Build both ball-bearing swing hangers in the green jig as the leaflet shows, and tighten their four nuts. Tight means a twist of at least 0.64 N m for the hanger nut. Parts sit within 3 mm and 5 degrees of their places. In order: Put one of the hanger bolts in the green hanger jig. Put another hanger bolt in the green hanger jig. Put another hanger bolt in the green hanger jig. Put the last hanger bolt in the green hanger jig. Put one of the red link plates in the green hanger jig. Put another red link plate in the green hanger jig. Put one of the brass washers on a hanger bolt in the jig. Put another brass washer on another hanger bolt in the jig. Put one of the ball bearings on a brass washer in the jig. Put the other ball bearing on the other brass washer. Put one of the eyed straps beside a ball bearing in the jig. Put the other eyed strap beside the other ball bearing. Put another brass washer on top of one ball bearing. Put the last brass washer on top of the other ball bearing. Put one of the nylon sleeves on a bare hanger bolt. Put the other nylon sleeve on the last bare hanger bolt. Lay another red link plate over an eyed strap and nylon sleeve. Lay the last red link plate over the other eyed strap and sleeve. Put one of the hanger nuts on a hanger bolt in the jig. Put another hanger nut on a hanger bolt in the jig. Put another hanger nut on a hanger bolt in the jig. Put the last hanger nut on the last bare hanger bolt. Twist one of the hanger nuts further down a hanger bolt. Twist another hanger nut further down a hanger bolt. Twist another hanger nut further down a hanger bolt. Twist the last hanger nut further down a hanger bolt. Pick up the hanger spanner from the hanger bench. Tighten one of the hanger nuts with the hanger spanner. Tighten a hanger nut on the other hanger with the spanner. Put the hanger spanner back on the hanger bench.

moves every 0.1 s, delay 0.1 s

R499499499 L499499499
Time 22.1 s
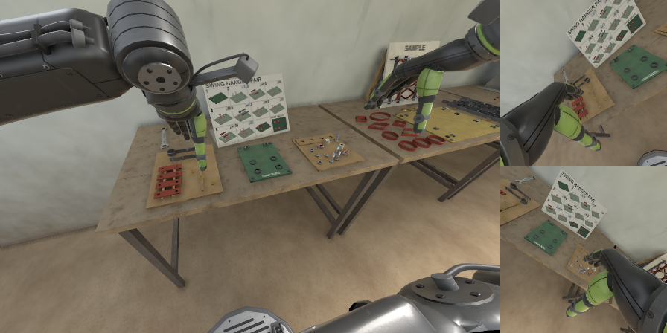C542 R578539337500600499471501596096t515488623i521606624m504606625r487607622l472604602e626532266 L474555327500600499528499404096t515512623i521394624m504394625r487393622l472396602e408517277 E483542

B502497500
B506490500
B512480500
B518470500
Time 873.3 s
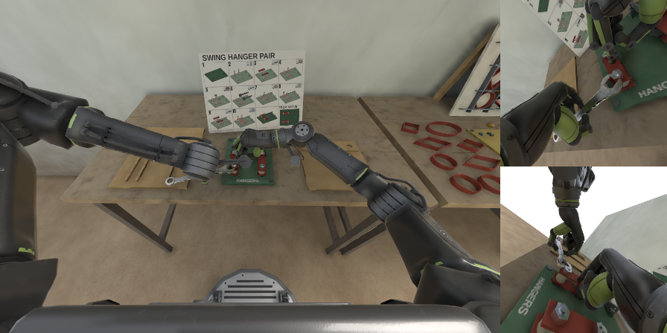C550 R489604349438578502422438501000t521544580i517547624m506544575r490540566l478538560e588591297 L464608332477597500522505403004t518468607i518442607m507455562r490457556l478458550e410531304 E500550

Ri501495498 L500499499
Ri501496498 L498499497
L496498497501500500500
Ri500496499 L495497497
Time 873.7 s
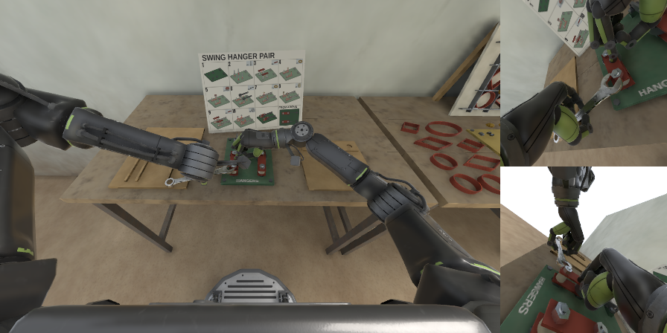C550 R489604348438578501422438501000t521544580i518547624m506544575r490540566l478538560e588591297 L463608330478597500522505403004t520468607i518442607m507455562r490457556l478458550e408532303 E500550

L495495497
Ri500497499 L496494498499501500500
Ri501494498 L497494501500503500500
L496495505500506500500
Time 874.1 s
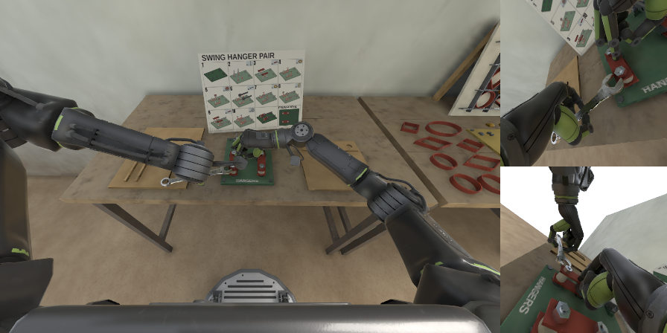C550 R489604348438578501422438501000t521544580i517550625m506544575r490540566l478538560e588591297 L461606330478597500521505402004t520468607i518442607m507455562r490457556l478458550e405531301 E500550

L496498509500510500500t501477485
Ri501493497 L496499511500511500500
Ri501493497 L496500511500511500500e488498491
L497499508501508499500
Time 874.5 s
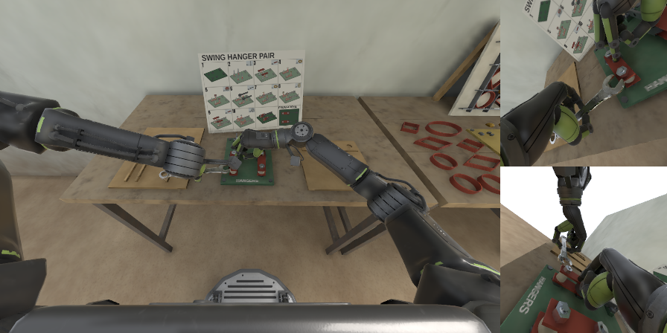C550 R489604348438578501422438501000t521544580i517549625m506544575r490540566l478538560e588591297 L459606335478597504505505400004t520468607i518442607m507455562r490457556l478458550e400530298 E500550

Ri501494498 L499499503
Ri501495498 L500499500500501500500
Ri501494498
Ri501492497
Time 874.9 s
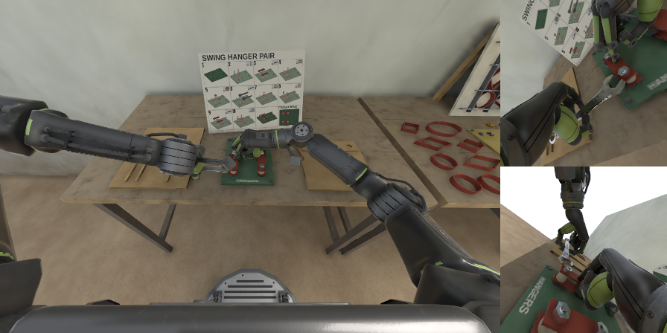C550 R489604348438578501422438501000t521544580i517550625m506544575r490540566l478538560e588591297 L459606335478597505501506400004t520468607i518442607m507455562r490457556l478458550e399530297 E500550

Ri501490497
Ri501492497 L500500498500498500500
Ri502490496 L502500495500494499500
Ri501492497 L503501493500490499500
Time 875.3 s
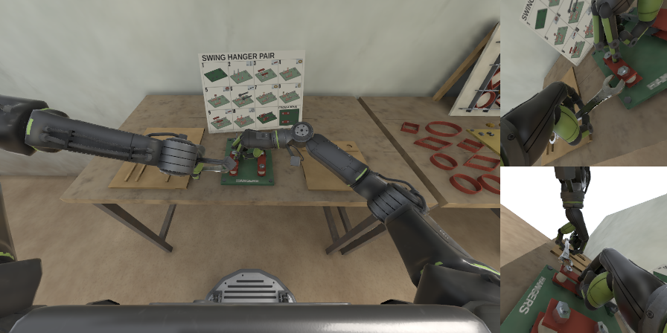C550 R489604348438578501422438501000t521544580i517547624m506544575r490540566l478538560e588591297 L460606334479598504505506400004t520468607i518442607m507455562r490457556l478458550e400530298 E500550

Ri501494498 L503501492500489500500
Ri501494498 L503501492500490500500
L503501492500490500500
L503501493500490500500
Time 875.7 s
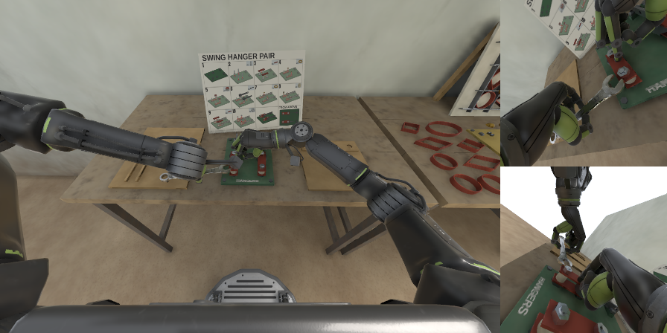C550 R489604348438578501422438501000t521544580i517548624m506544575r490540566l478538560e588591297 L460607331479598502519506402004t520468607i518442607m507455562r490457556l478458550e405531301 E500550

L503501494501492500500
L503502496500495500500
L503504499
L501504501
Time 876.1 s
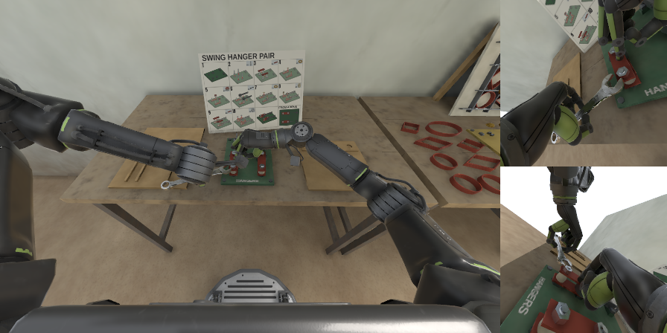C550 R489604348438578501422438501000t521544580i517548625m506544575r490540566l478538560e588591297 L462608329479598500529506405004t520468607i518442607m507455562r490457556l478458550e408533304 E500550

hold
hold
L500499500
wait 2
L500498501499502502500
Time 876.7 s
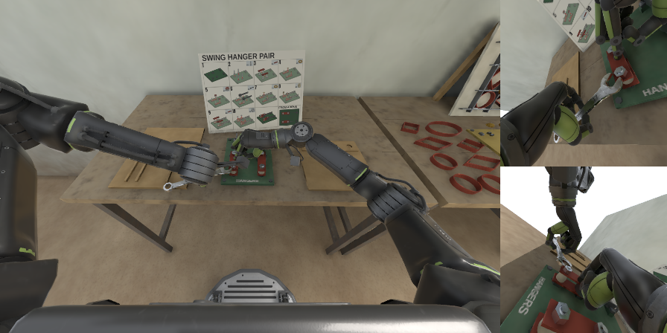C550 R489604348438578501422438501000t521544580i517548625m506544575r490540566l478538560e588591297 L462609329479598500529506405004t520468607i518442607m507455562r490457556l478458550e408533304 E500550

L501497502498504503500
L502498502499503502500e505495501
L502498501
L502498499
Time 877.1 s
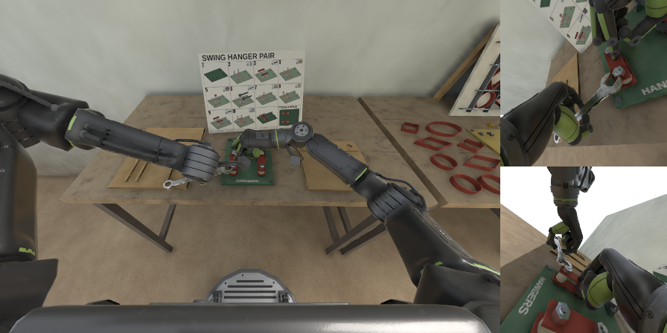C550 R489604348438578501422438501000t521544580i517548625m506544575r490540566l478538560e588591297 L462609330476597499525505403004t520468607i518442607m507455562r490457556l478458550e410532304 E500550

L503499497500498500500
L504499494500495500500
L504499493500492500500
L504499493500490500500
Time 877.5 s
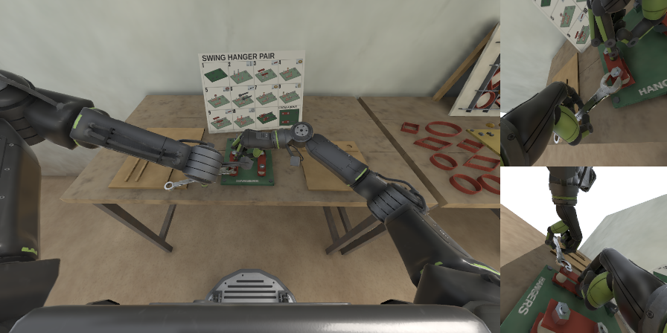C550 R489604348438578501422438501000t521544580i517548625m506544575r490540566l478538560e588591297 L464608328476597497532505405004t520468607i518442607m507455562r490457556l478458550e412532306 E500550

Ri501493497 L505499493499490501500
L505499494499491501500
L504499496500493500500e511499504
Ri502491496 L505499498500495500500e510495503
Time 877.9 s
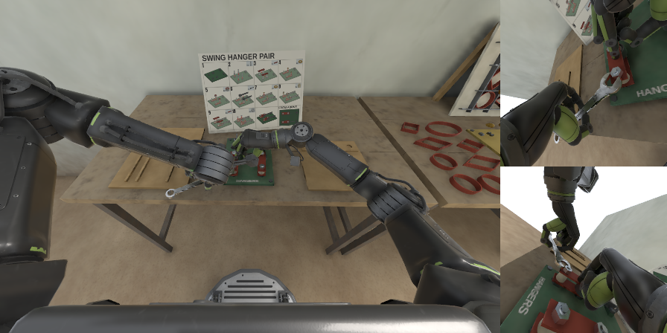C550 R489604348438578501422438501000t521544580i517549625m506544575r490540566l478538560e588591297 L465609325476597494544505410004t519468607i518442607m507455562r490457556l478458550e417533308 E500550

L505499500500496500500e511493502
L505499500500495500500e511492502
Ri501490496 L504499502e508493501
L502498505500503500500
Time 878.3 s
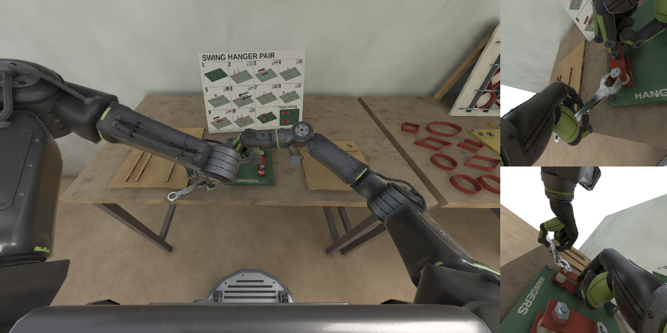C550 R489604349438578502422438501000t521544580i518549625m506544575r490540566l478538560e588591297 L467608324476597492550505413004t519467607i518442607m507455562r490457556l478458550e421530309 E500550

L502498506
hold
Ri502490496 L504499503501500500500
hold
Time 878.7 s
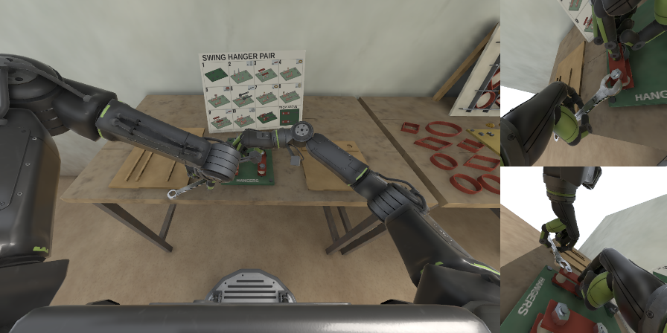C550 R489604349438578502422438501000t521544580i517548624m506544575r490540566l478538560e588591297 L467608326476597493547505412004t518467607i518442607m507455562r490457556l478458550e421530309 E500550

L504499503500500500500
Ri501491497
Ri501492497
hold
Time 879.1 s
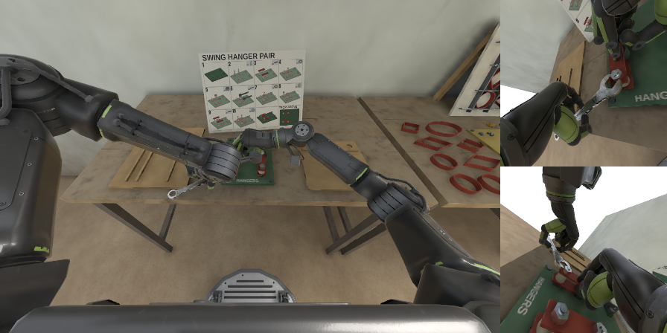C550 R489604349438578502422438501000t521544580i517546624m506544575r490540566l478538560e588591297 L467608326476597493548505412004t518467607i518442607m507455562r490457556l478458550e421530309 E500550

hold
Ri501494498 L501498500
L499498498
L498499496
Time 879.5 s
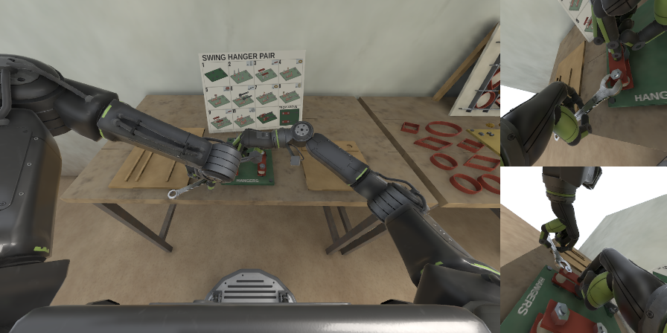C550 R489604349438578502422438501000t521544580i517547624m506544575r490540566l478538560e588591297 L466608325476597493548505412004t518467607i518442607m507455562r490457556l478458550e420529309 E500550

Ri501495498 L496499495
L495496496500500500500
Ri500495498 L496494497
Ri500494498 L497493499500502500500
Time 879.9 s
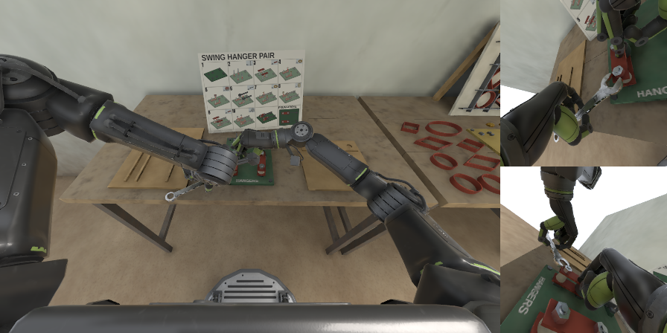C550 R489604348438578501422438501000t521544580i517548624m506544575r490540566l478538560e588591297 L465607323476597493548505412004t519467607i518442607m507455562r490457556l478458550e418529307 E500550

L496494502500505500500
L495496506500509500500
L494499509500512500500
L494500509500512500500
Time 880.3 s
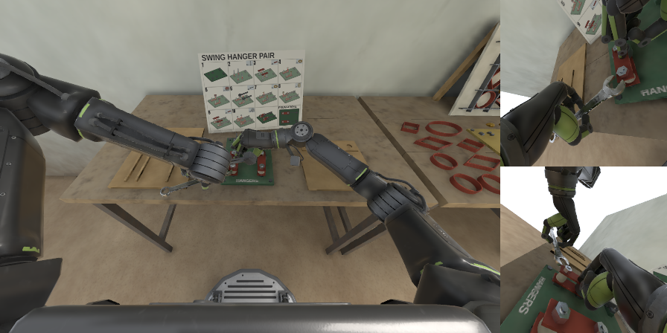C550 R489604348438578501422438501000t521544580i517548625m506544575r490540566l478538560e588591297 L463606326476597496536505407004t519467607i518442607m507455562r490457556l478458550e413528305 E500550

L495499508500510500500
L497499504
L499499501
hold
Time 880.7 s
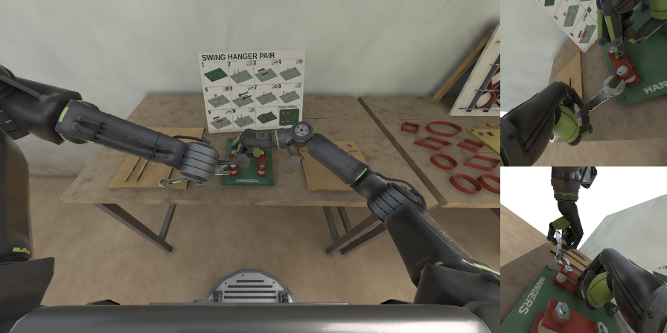C550 R489604348438578501422438501000t521544580i517548625m506544575r490540566l478538560e588591297 L461606328475597498528505404004t519467607i518442607m507455562r490457556l478458550e410528303 E500550

Ri501493497
hold
L501500497500496499500e505498502
L503501495501492499500
L504501494501491499500
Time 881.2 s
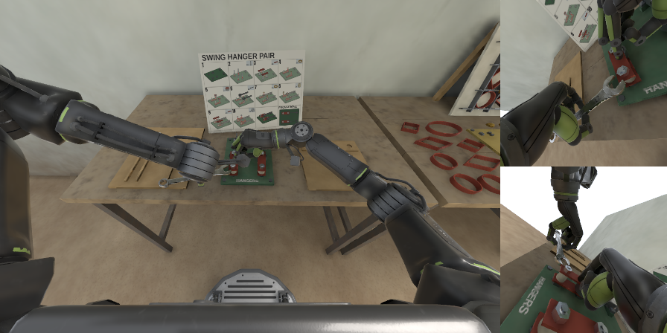C550 R489604348438578501422438501000t521544580i517549625m506544575r490540566l478538560e588591297 L462606327476597497532505405004t519467607i518442607m507455562r490457556l478458550e412527304 E500550

L505501493501490499500
Ri502489496 L505501493501489498500
L505501493501490498500
Ri501491497 L504501496501492499500
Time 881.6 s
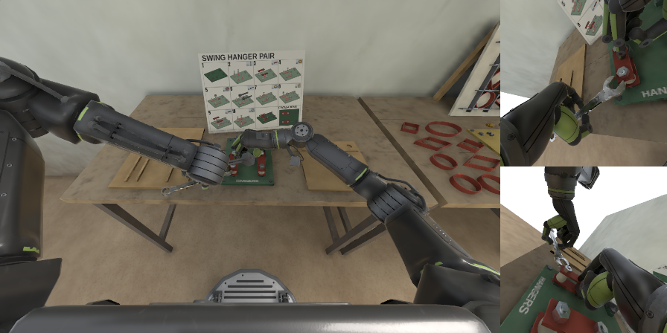C550 R489604348438578501422438501000t521544580i517549625m506544575r490540566l478538560e588591297 L464607324479598496546506412004t519467607i518442607m507455562r490457556l478458550e416529307 E500550

L503501497501494499500
L503503499
L502505501500499500500
hold
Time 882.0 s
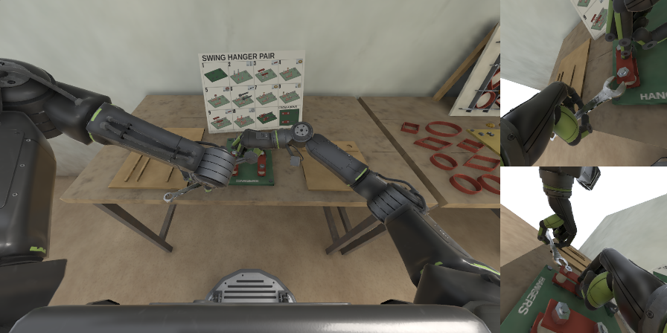C550 R489604348438578502422438501000t521544580i517547624m506544575r490540566l478538560e588591297 L465609323480598495553507415004t518467607i518442607m507455562r490457556l478458550e418531308 E500550

hold
Ri501494498
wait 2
L501495500
L500491499
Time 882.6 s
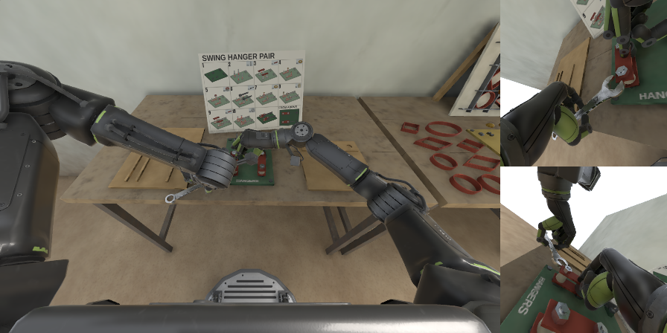C550 R489604348438578502422438501000t521544580i517548624m506544575r490540566l478538560e588591297 L465609323480598495553507415004t518467607i518442607m507455562r490457556l478458550e418531308 E500550

L499492499
hold
Ri501493497
hold
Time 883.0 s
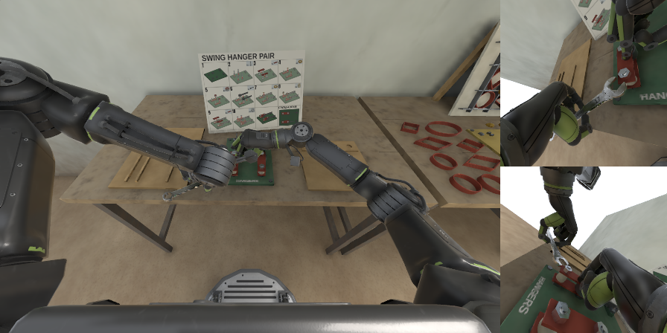C550 R489604348438578501422438501000t521544580i517549625m506544575r490540566l478538560e588591297 L465607323480598495552507415004t518467607i518442607m507455562r490457556l478458550e418530308 E500550

hold
hold
L500501500500497500500
L501502500500495500500
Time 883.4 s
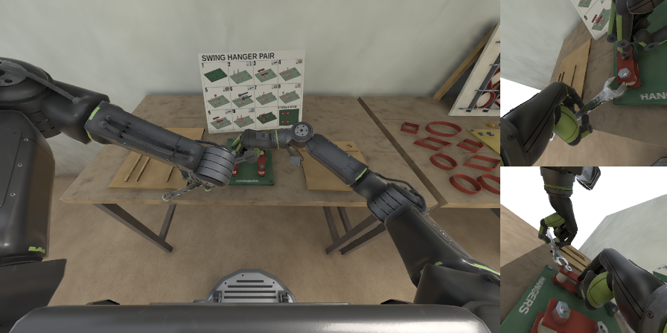C550 R489604348438578501422438501000t521544580i517549625m506544575r490540566l478538560e588591297 L465607323480598495555507417004t518467607i518442607m507455562r490457556l478458550e418530308 E500550

L502502501501496500500
L502502502501497499500
Ri501491497 L502503502
L501503502
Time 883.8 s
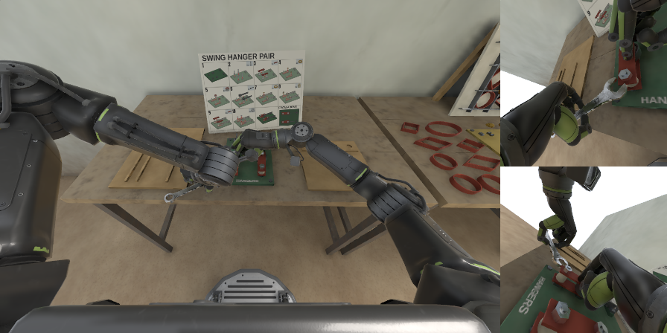C550 R489604349438578502422438501000t521544580i517549625m506544575r490540566l478538560e588591297 L465608323481598495558507419004t517467607i518442607m507455562r490457556l478458550e419532309 E500550

L501502501
hold
hold
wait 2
L501495500e503490498
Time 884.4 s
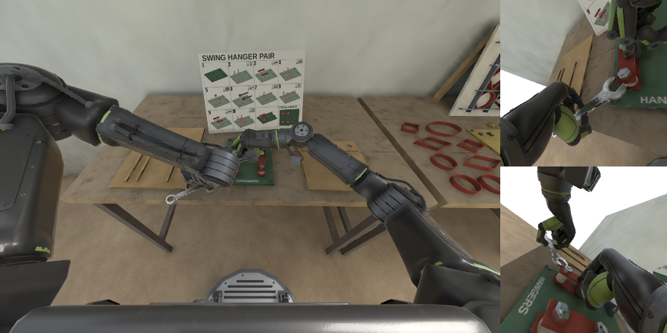C550 R489604349438578502422438501000t521544580i517548625m506544575r490540566l478538560e588591297 L465609323481598495558507419004t517467607i518442607m507455562r490457556l478458550e419532309 E500550

L500491499t505478485i505521486e503486497
Le501491498
L499497500
hold
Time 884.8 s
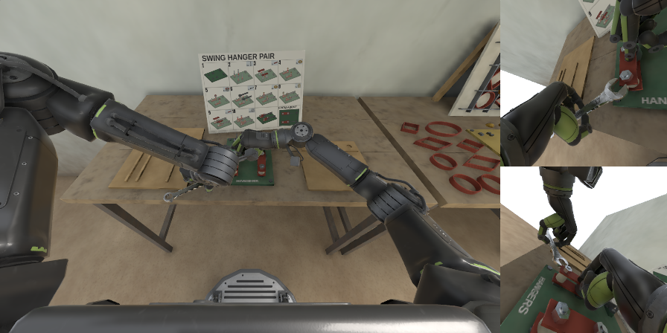C550 R489604348438578502422438501000t521544580i517548625m506544575r490540566l478538560e588591297 L465607323481598495558507419004t518467607i518442607m507455562r490457556l478458550e420529308 E500550

hold
L499492499
L498484498
L498473498500500500500e498472488
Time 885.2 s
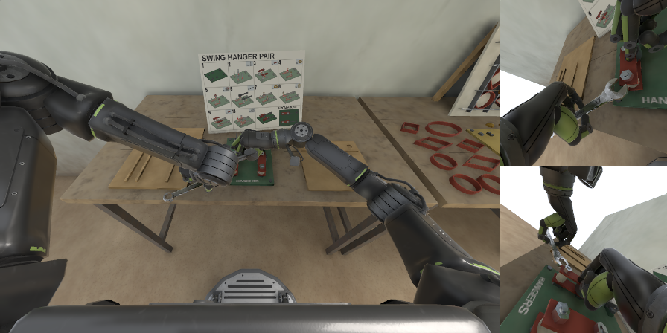C550 R489604348438578501422438501000t521544580i517548625m506544575r490540566l478538560e588591297 L465605322481598495557507418004t519468607i518442607m507455562r490457556l478458550e419527307 E500550

L498466502499503500500e496466484
L495473513497511500500e483479483
L491486526495519499500e471498485
L487495535494524498500e463512485
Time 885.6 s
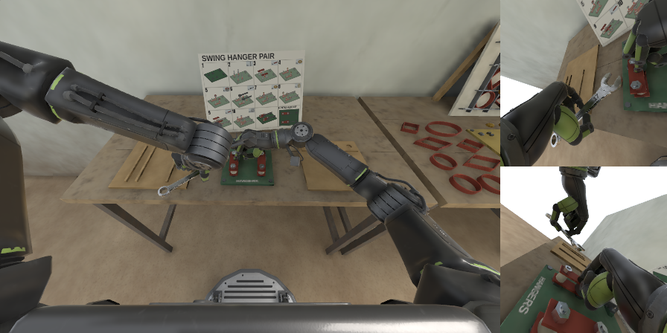C550 R489604349438578502422438501000t521544580i517548625m506544575r490540566l478538560e587591297 L463594326481598494548504412004t521467607i518442607m507455562r490457556l478458550e411518300 E500550

L487498538494527497500e463515484
L488500535495525497500e469513485
L490502528497521497500e477512488
L493508519498515498500e487511494
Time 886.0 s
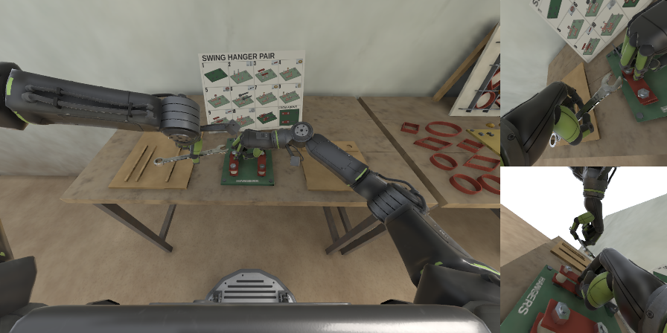C550 R489604348438578501422438501000t521544580i517548625m506544575r490540566l478538560e588591296 L458594343482598492509494401004t521467607i518442607m507455562r490457556l478458550e399524294 E500550

L496514511499509499500
L498518505500504499500
L500521502
L500522500
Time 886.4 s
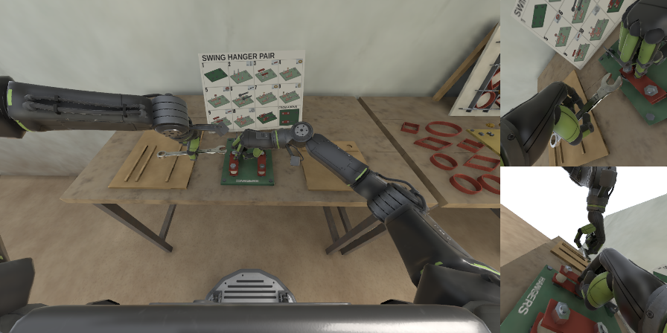C550 R489604348438578501422438501000t521544580i517548625m506544575r490540566l478538560e588591297 L457601346482598493501493400004t521467607i518442607m507455562r490457556l478458550e397528295 E500550

L501523499
L501522499
L500519500
L499511500
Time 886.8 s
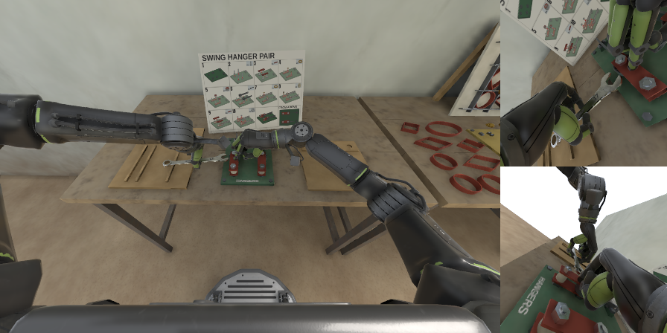C550 R489604348438578501422438501000t521544580i517548625m506544575r490540566l478538560e588591297 L457611346483598493501493400004t521467607i518442607m507455562r490457556l478458550e398534297 E500550

Le502499501
hold
hold
Ri501493497 Lt500478486i505521485
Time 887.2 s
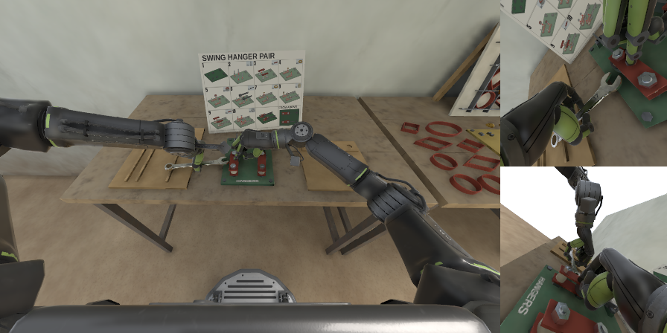C550 R489604348438578501422438501000t521544580i517548625m506544575r490540566l478538560e588591297 L457612346483598493501493400004t521467607i518442607m507455562r490457556l478458550e398533297 E500550

hold
L500500500499503500500
Ri501492496 L500502500498508499500
L499503500498512499500
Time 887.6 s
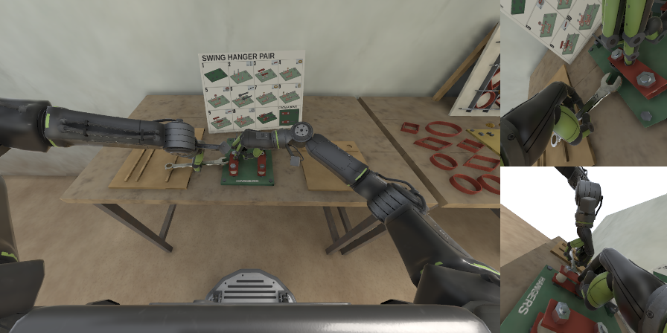C550 R489604348438578501422438501000t521544580i517549625m506544575r490540566l478538560e588591296 L457613346482598493497492400004t521467607i518442607m507455562r490457556l478458550e397534297 E500550

Ri502490495 L499503499498513499500
Ri502491496 L499503499499510499500
L499505500499506499500
Ri502490497 L500505500t499488494i502512494
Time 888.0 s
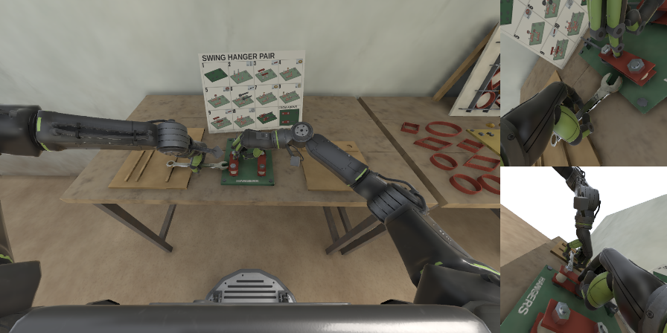C550 R489604348437578502422437501000t521544580i517550624m506544575r490540566l478538560e588591296 L456615346483598493480489403004t521467607i518442607m507455562r490457556l478458550e394535295 E500550

Lt501500500i500501500
Lt500502500i500498500
Ri501490496 Lt501504500i500497500
L500500499t499508500i499491499m500501503r500501502l500501501
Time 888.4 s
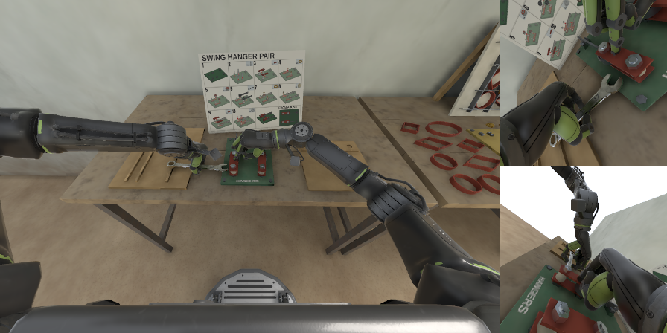C550 R489604349438578502422438501000t521544580i518548625m506544575r490540566l478538560e588591296 L456616346483598493480489403008t521470607i518439608m507455562r490457556l478458550e394536295 E500550

Lt497508499i499491499m500501506r500503503l501502505
Ri501490496 Lt496504499i499493500r500502506l501501504
Lt497500499i500498500m500500506r500501504l501502504
L500494500t498498500m500500506r500500503l501501504
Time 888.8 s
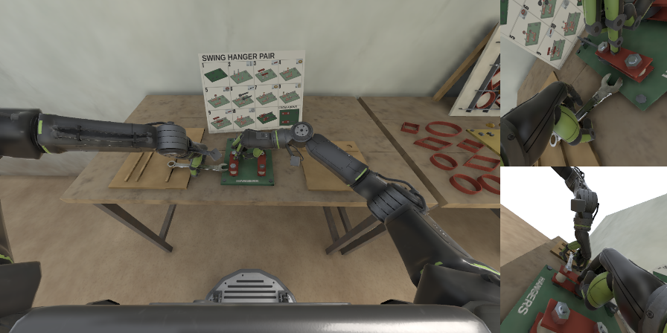C550 R489604348438578501422438501000t521544580i517548625m506544575r490540566l478538560e588591297 L456616346483598493480489403018t518477607i517431607m507456568r490460560l478460554e394536295 E500550

L500483500i500501500r500500502l500501504
L501481500m499500503r500500502l500499503e499489496
L501490499r500500502l500500502e500493498
Lr500500502e501497500
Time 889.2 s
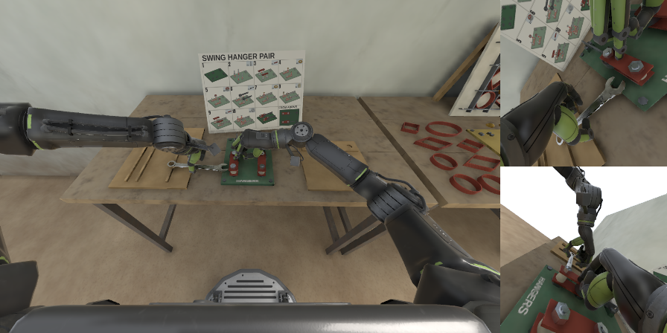C550 R489604348438578502422438501000t521544580i517548625m506544575r490540566l478538560e588591297 L456610346483598493480489403016t517475607i517431607m506456573r490460563l478461559e394533294 E500550

Lm500500501r500500502
Lr500500502
hold
L500500500502499499500
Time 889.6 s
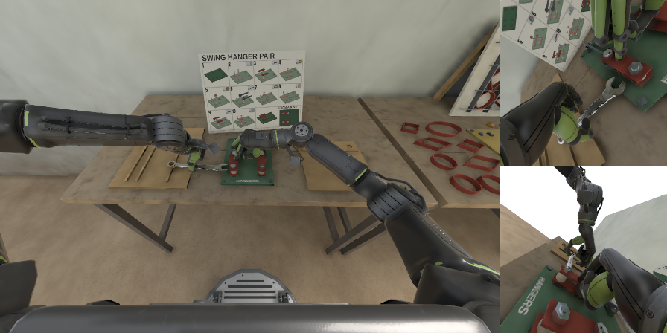C550 R489604348438578501422438501000t521544580i517548625m506544575r490540566l478538560e588591297 L456610346483598493480490402016t517475607i517431607m506456574r490460566l478461559e394532294 E500550

Ri502490496 L500501500505496496500
L500503500507494493500
L500504500509493491500
L500504499509493492500
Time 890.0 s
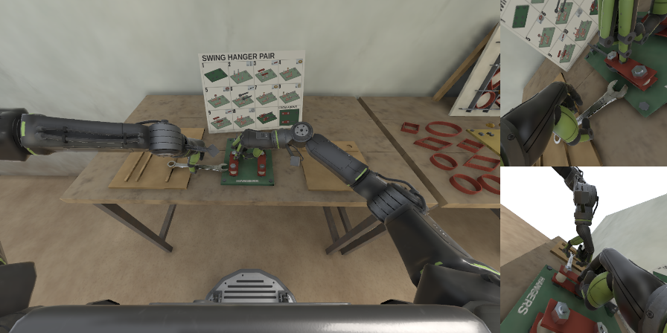C550 R489604348438578502422438501000t521544580i518548625m506544575r490540566l478538560e588591296 L457612346493600501488500401016t517475607i517431607m506456574r490460566l478461559e391536291 E500550

L501504499507494493500
L501504499505496495500
L501506500503498498500
L500508500501499499500
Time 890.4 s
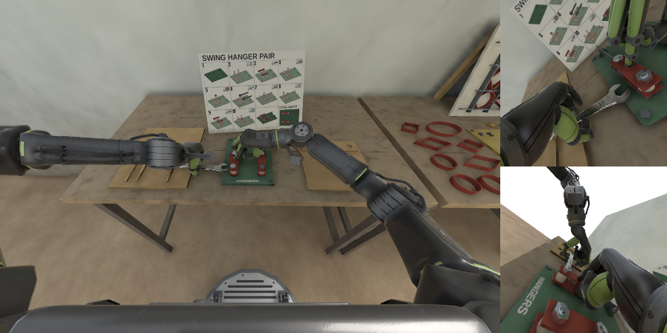C550 R489604349438578502422438501000t521544580i518548625m506544575r490540566l478538560e588591297 L457614346500600509494509401016t517475607i517431607m506456574r490460566l478461559e388541290 E500550

Ri501489495 L500508500
L500506499
hold
hold
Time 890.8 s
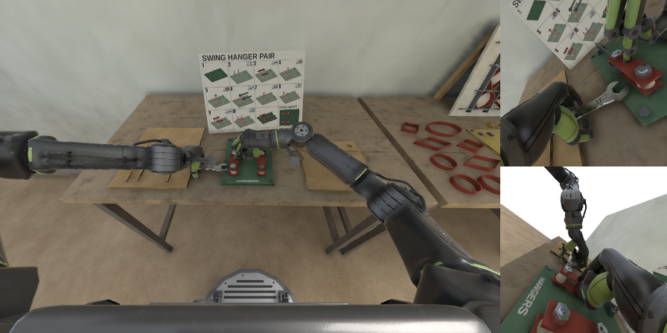C550 R489604348438578502422438501000t521544580i517548625m506544575r490540566l478538560e588591297 L457617346500600509495509401016t517475607i517431607m506456574r490460566l478461559e388543290 E500550

Ri502490496
hold
hold
Ri502488495
hold
hold
Lt500495499i500505500
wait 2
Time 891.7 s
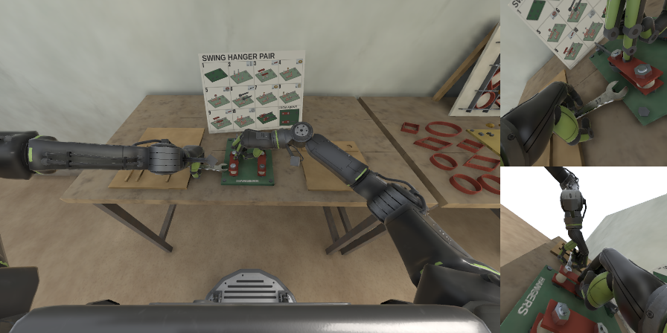C550 R489604348438578502422438501000t521544580i517548625m506544575r490540566l478538560e588591297 L457617346500600509495509401011t517472606i517434608m506456574r490460566l478461559e389543290 E500550

Li501505500
Li501505500
Lt501498500i501505500
Ri502488495 Lt500497500i500505500
